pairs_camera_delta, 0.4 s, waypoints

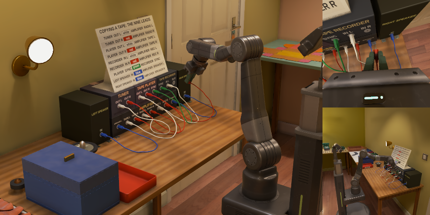R 136 -135 2522, -33 67 66, 74 -24 62, 11. Base. Camera 1738, -1 -94 -35

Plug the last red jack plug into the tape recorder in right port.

position x=-35 y=+9 z=+26 rotation rx=-0.2 ry=-9.7 rz=-3.6 grip=-11 | base forward=+0 left=+0 turn_left=+0.0
